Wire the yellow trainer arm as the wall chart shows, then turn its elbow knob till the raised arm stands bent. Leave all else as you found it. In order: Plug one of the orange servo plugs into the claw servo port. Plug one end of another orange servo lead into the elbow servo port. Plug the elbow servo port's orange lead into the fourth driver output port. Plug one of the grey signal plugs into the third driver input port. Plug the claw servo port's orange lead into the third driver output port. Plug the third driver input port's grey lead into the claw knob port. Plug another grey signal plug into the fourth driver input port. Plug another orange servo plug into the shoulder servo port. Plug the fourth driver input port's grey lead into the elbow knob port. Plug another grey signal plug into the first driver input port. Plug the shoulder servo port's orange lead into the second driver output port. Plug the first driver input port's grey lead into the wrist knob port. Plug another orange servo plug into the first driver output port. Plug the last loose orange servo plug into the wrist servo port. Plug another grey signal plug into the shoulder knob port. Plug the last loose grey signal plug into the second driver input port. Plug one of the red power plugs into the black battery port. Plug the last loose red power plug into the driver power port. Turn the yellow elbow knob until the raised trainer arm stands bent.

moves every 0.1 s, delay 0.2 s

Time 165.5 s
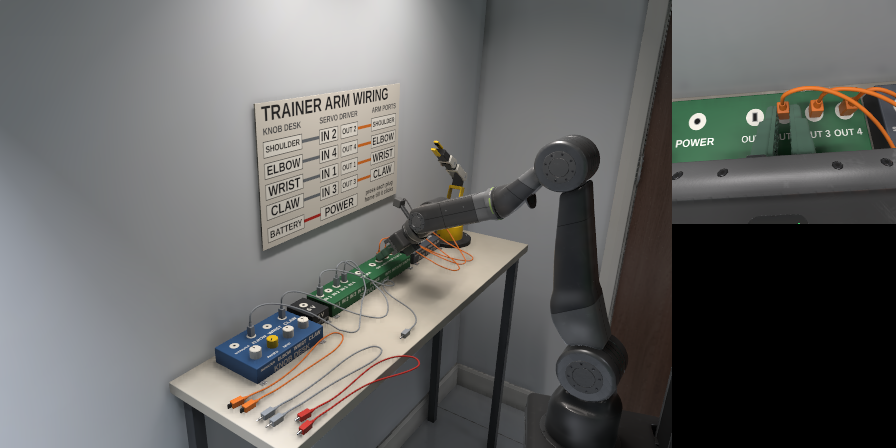C520 R533650590443569544561499579011e616562502

R500498500
hold
hold
R501498500501500500514
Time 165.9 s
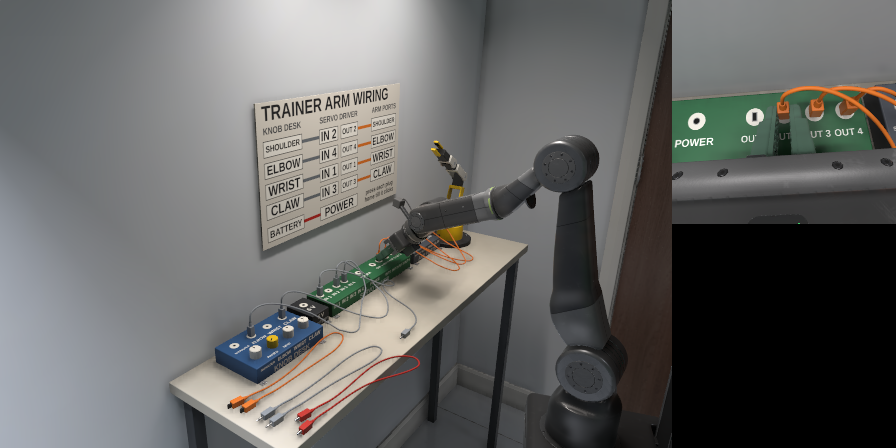C520 R533650590443570544561500579011e616562502

R501498500501500500506
hold
hold
R500499499
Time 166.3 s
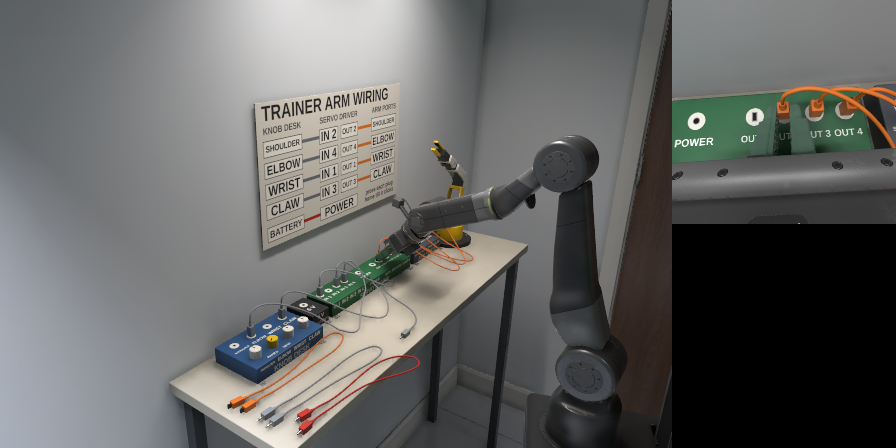C520 R533650590444570544561499579012e616562502

hold
hold
hold
R504495496
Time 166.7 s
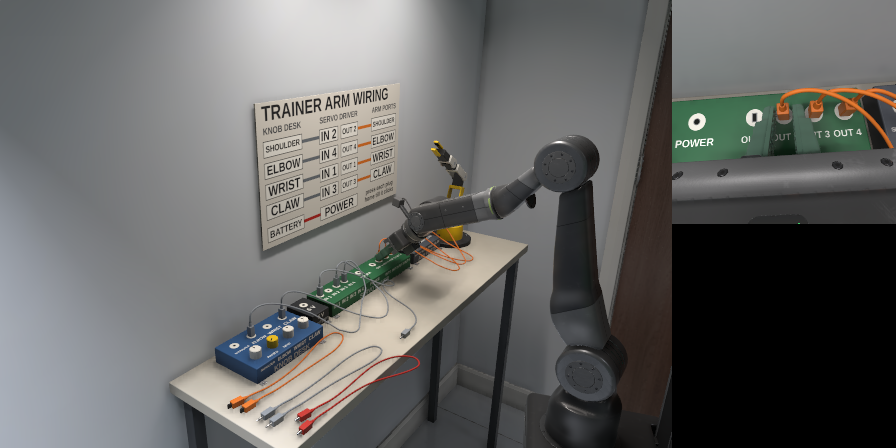C520 R533650590444570544561499579017e616562502

R508490493499501500500
R512483488496503500500
R515479483493504499500
R514478481490507499500
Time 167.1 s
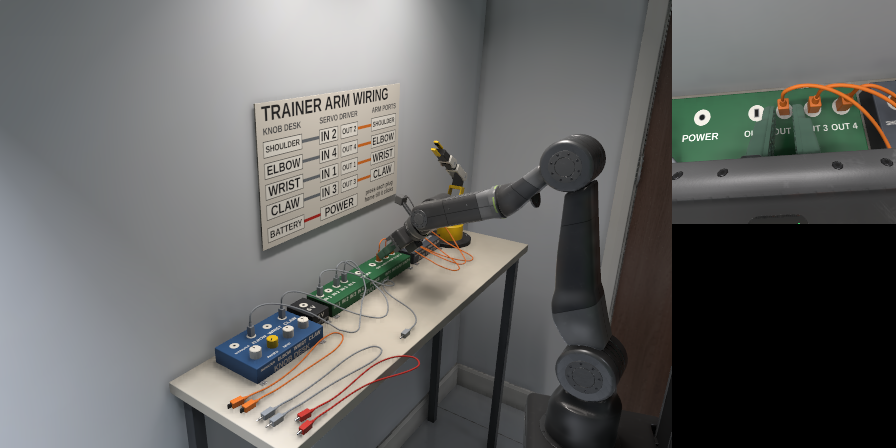C520 R535647588444571544562500579017e618562500

R511479481487509498504
R509481480485510497500
R508482479485510498500
R507486478485510498500
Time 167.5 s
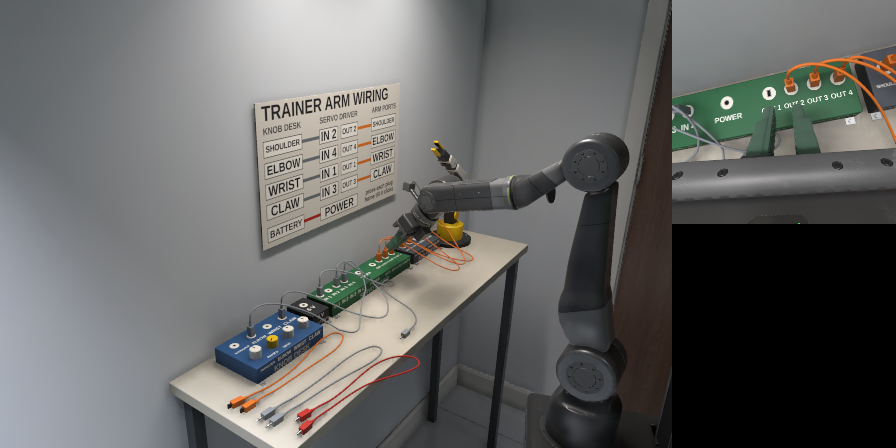C520 R540638580451579537570511570017e626560494

R507491477485511497500
R505497474484511497500
R503501472484510498500
R503503472485510498500
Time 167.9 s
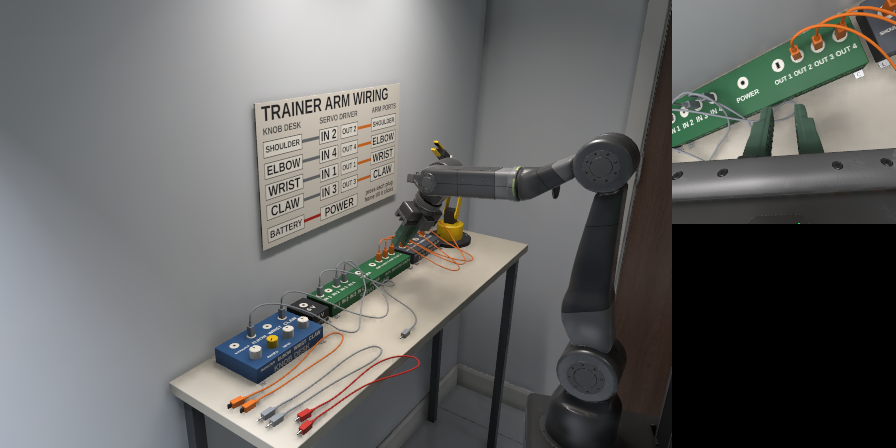C520 R543633570459587526581522554021e630559490

R504504472485510498500
R504504471485510498500
R503503471484510498500
R503503471484511498500
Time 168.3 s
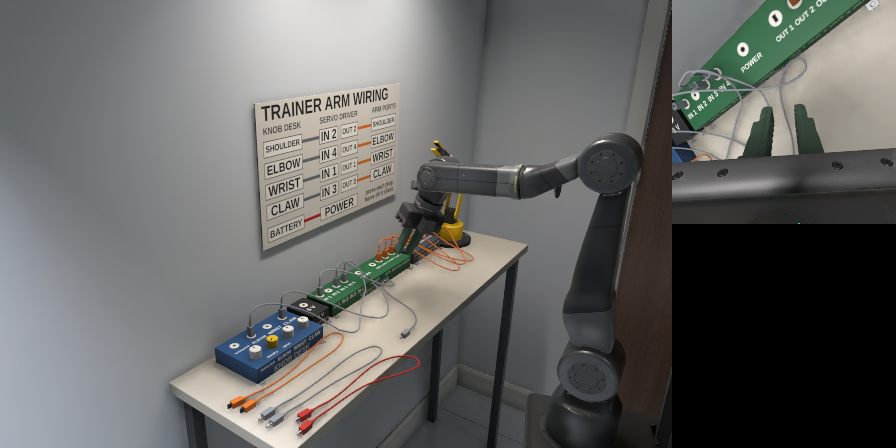C520 R545634558464593511589530534021e631559489

R503503471485511497500
R503503471485510497500
R503504472484510498500
R504504472484510498500
